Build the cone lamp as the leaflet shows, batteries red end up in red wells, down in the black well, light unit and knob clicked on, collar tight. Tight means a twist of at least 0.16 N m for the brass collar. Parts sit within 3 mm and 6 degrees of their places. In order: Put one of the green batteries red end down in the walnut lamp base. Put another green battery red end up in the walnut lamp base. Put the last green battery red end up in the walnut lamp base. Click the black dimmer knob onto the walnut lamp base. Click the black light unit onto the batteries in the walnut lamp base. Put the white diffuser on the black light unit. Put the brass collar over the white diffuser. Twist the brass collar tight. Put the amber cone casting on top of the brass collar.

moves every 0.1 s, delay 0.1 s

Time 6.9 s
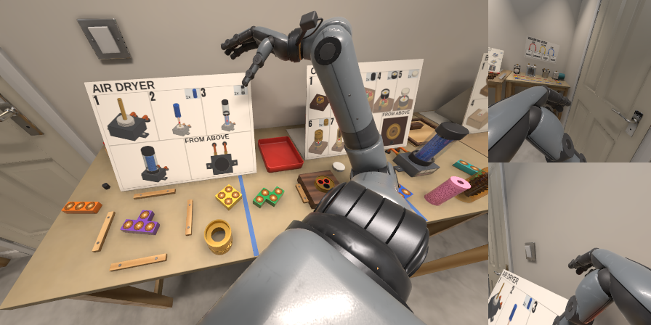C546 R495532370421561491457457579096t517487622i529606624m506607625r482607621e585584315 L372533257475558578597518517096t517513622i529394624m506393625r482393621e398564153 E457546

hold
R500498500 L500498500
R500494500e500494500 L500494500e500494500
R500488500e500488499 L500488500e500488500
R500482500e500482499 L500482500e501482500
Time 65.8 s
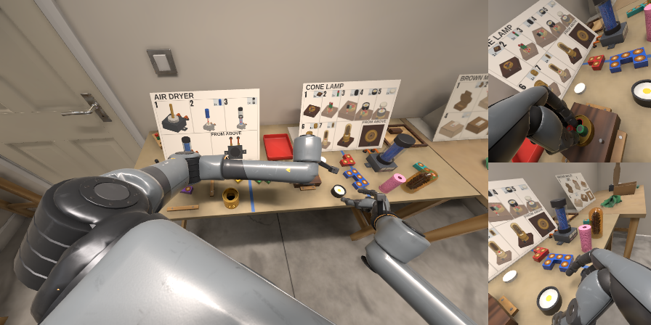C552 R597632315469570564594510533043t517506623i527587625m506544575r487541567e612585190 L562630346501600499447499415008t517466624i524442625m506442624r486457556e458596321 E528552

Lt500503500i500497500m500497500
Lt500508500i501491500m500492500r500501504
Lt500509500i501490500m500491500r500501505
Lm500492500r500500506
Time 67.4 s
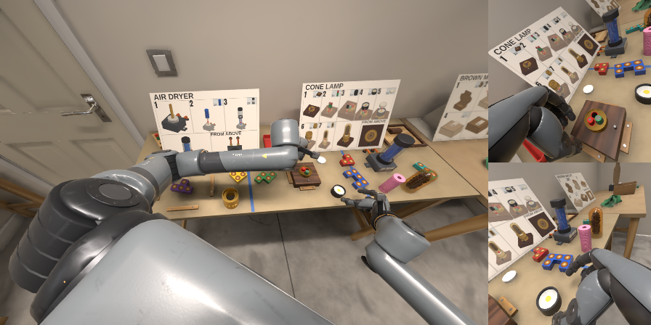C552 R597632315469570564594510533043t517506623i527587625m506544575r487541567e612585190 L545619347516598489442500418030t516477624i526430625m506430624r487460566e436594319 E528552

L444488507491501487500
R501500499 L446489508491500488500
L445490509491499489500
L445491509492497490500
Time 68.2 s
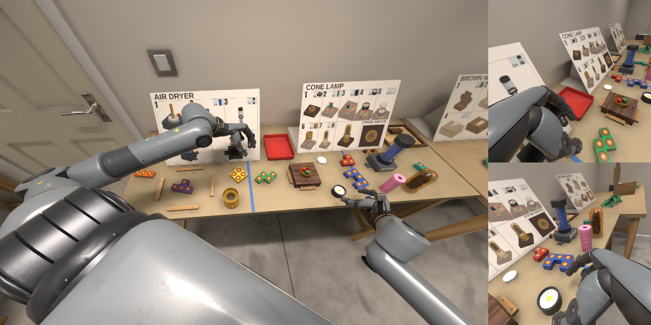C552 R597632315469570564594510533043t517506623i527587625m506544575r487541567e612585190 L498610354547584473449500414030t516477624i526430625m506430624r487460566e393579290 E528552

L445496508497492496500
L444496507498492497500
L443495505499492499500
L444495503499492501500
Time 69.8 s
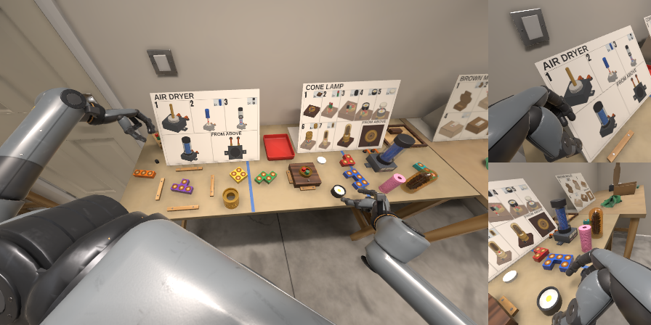C552 R597632315469570564594510533043t517506623i527587625m506544575r487541567e612585190 L405602366536593491475500403030t516477624i526430625m506430624r487460566e383573260 E528552

L459507531503502512500
L465512537503501514500
L473516542503500515500
L483520545504499514500e504488536
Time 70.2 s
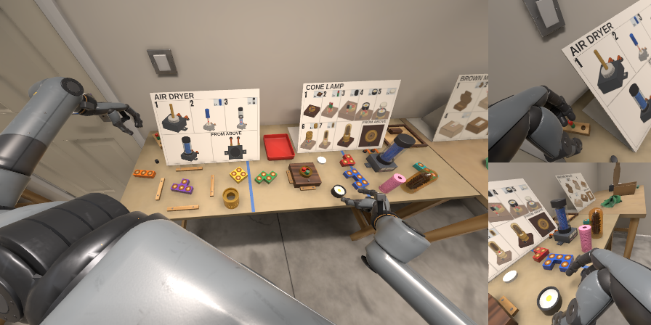C552 R597632315469570564594510533043t517506623i527587625m506544575r487541567e612585190 L389607382519598494472499404030t516477624i526430625m506430624r487460566e384569274 E528552

L492524546504498514500
L498524541504497512500
L503522531503497509500
L504519519503498506500
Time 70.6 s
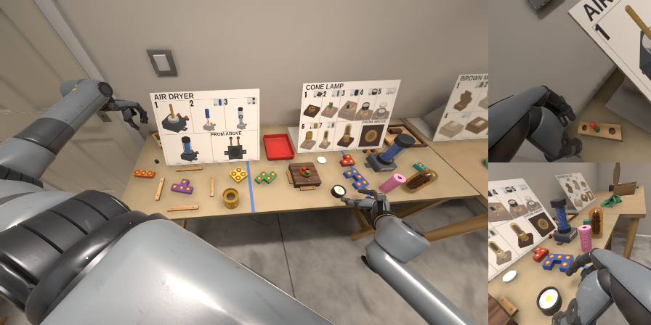C552 R597632315469570564594510533043t517506623i527587625m506544575r487541567e612585190 L386616398503600498475499403030t516477624i526430625m506430624r487460566e387566288 E528552

L503515508502499503500
L501510502
L501504500
L502502500
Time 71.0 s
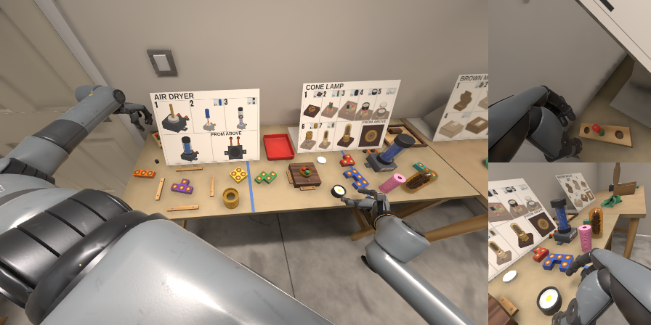C552 R597632315469570564594510533043t517506623i527587625m506544575r487541567e612585190 L387621401500600499476499403030t516477624i526430625m506430624r487460566e388568290 E528552

hold
hold
hold
L505504499t500497500i500502500m500502500
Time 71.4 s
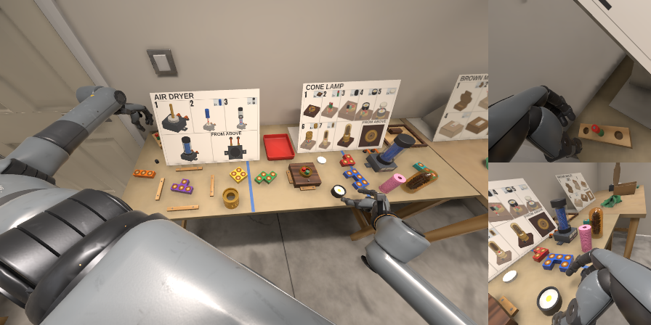C552 R597632315469570564594510533043t517506623i527587625m506544575r487541567e612585190 L387621401500600500476500403030t516477624i526430625m506430624r487460566e388568289 E528552

L511508497t501495499i500503499
L515514496t500498500i500502500
L515517496t500495499i500502499m500501499
L511519497t500501500i500500501m500501500
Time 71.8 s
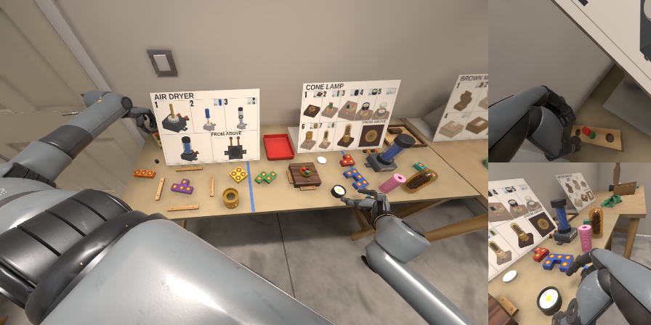C552 R597632315469570564594510533043t517506623i527587625m506544575r487541567e612585190 L393626399500600500476500403024t517473623i525433624m506432624r487460566e388570288 E528552

L507518499
L503514500m500500501
L501510500
Li500500499
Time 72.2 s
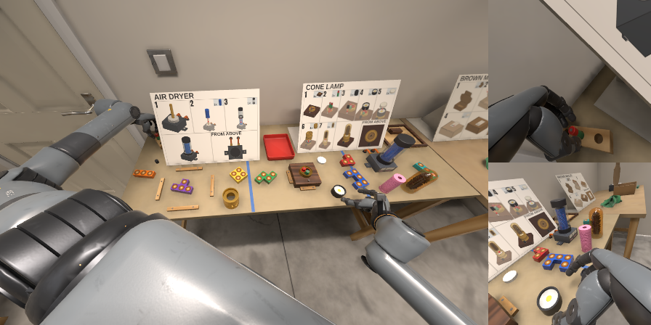C552 R597632315469570564594510533043t517506623i527587625m506544575r487541567e612585190 L395633399500600500476500403025t517474623i525432625m506432625r487460566e389573288 E528552

hold
hold
L500500500
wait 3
L500500499
hold
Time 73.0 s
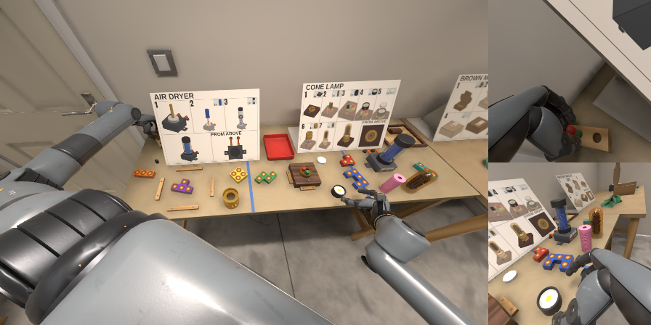C552 R597632315469570564594510533043t517506623i527587625m506544575r487541567e612585190 L395633399500600500476500403025t517474623i525432624m506432625r487460566e389573288 E528552

hold
hold
Lt500496500i500504500m500505499
Lm500505499
Lt500496500m500505500
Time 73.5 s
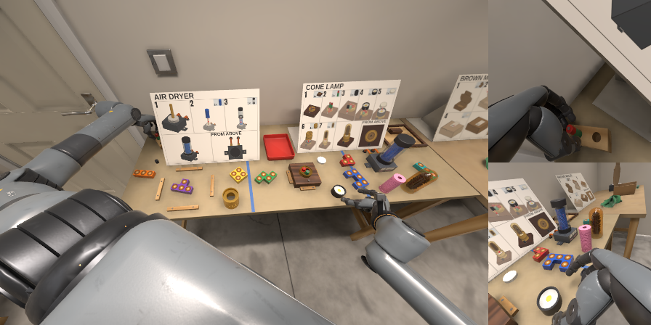C552 R597632315469570564594510533043t517506623i527587625m506544575r487541567e612585190 L395633399500600500476500403020t517472623i525435624m506436624r487460566e389573288 E528552

L500500500t500496500i500504500m500504500
Li500504500m500504500
Lt500497500m500505500
Lt500496500i500504500m500504500
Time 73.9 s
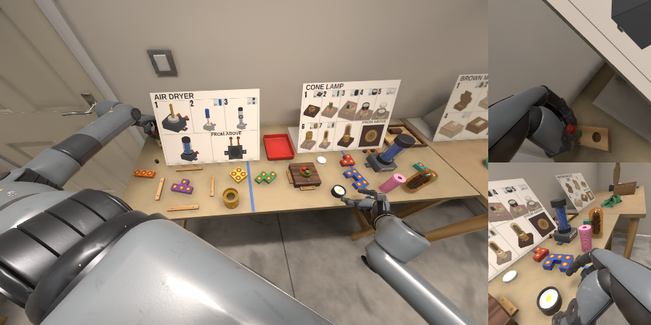C552 R597632315469570564594510533043t517506623i527587625m506544575r487541567e612585190 L394633399500600500476500403012t517468623i525439624m506441624r487460566e389573288 E528552

Li500504500m500504500
Lt500496500i500504500m500505500
Lt500499500i500499500m500501500
Lt500494498i500502499m500502498r500500499
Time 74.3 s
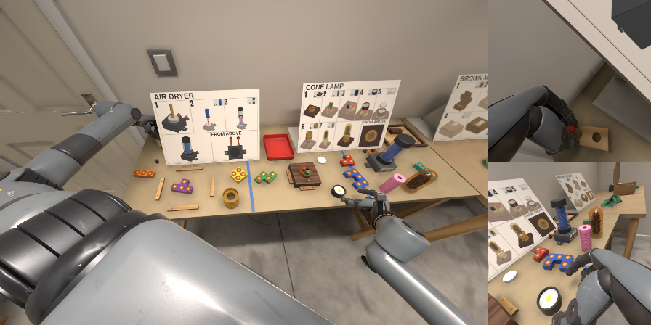C552 R597632315469570564594510533043t517506623i527587625m506544575r487541567e612585190 L395633399500600500476500403007t517467624i524442625m506444625r487460566e389573288 E528552

Lt501487496i500504498m500504497r500500497
Lt501489496
Li500505498m500505498r500500497
Lr500500497
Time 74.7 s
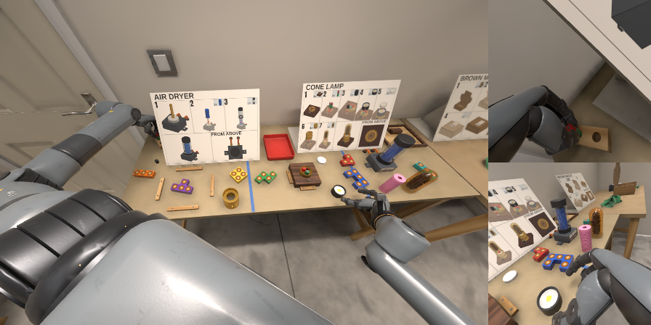C552 R597632315469570564594510533043t517506623i527587625m506544575r487541567e612585190 L395633399500600500476500403005t517464623i525442624m506443624r487460563e389573288 E528552

hold
Li500505499m500506498r500500497
hold
Lt501490497i500506498r500500497
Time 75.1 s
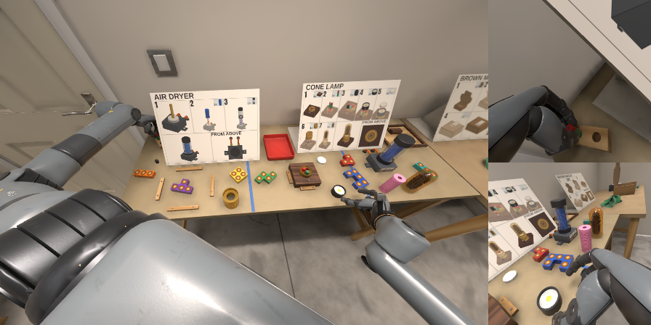C552 R597632315469570564594510533043t517506623i527587625m506544575r487541567e612585190 L395633399500600500476500403005t517464623i524442624m506444624r487460560e389573288 E528552

L500497500
L500491500t501489497r500499498e497492499
L500481499m500506497
L500471499t501488496
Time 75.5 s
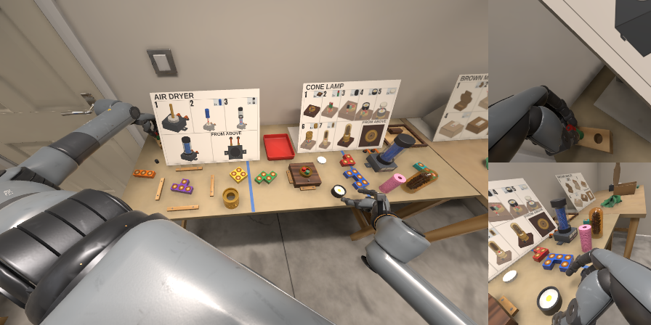C552 R597632315469570564594510533043t517506623i527587625m506544575r487541567e612585190 L394629399500600500476500403005t517464623i524442624m506444624r487459558e388570287 E528552

L498466490499501497500r500499499
L495466475498502492500
L495471461497503487500t501487496i499507498r500499499
L499476453495504485500m500507497
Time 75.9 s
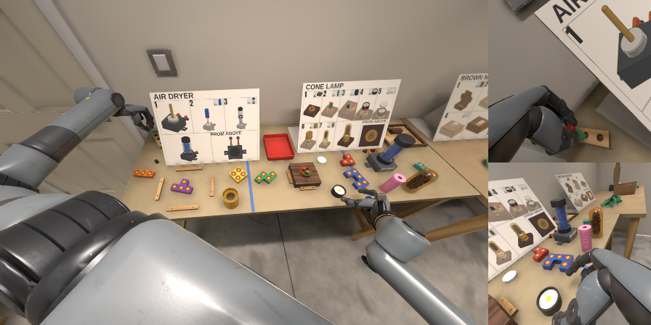C552 R597632315469570564594510533043t517506623i527587625m506544575r487541567e612585190 L393615389510599497474500403004t517464623i524442624m506444624r487458557e384568279 E528552

L507480451495504484500r500499500
L516484453495503484500
L526487457494503484500
L535490463494503485500e502508473
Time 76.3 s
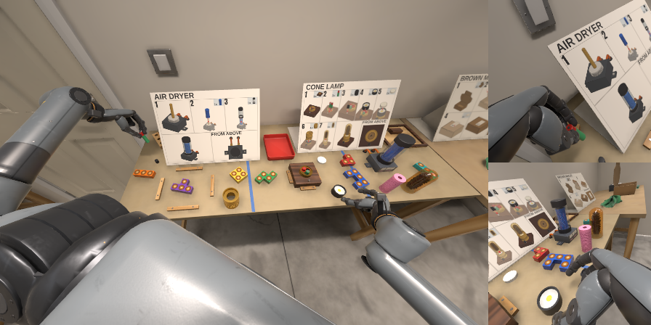C552 R597632315469570564594510533043t517506623i527587625m506544575r487541567e612585190 L400608370532594490470500405004t517464623i524442624m506444624r486457557e383573264 E528552

L543494470495503487500e502506479
L548497478496504488500e503507486
L552500484496505490500
L554502490496505491500
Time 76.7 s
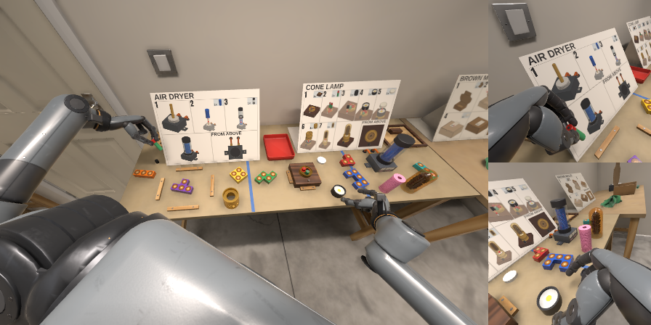C552 R597632315469570564594510533043t517506623i527587625m506544575r487541567e612585190 L421606359546587483464500407004t517464623i524442624m506444624r486457557e384576257 E528552

L555504494497505492500
L555504497497506494500
L554505499498506495500e500501516
L555505500499506496500
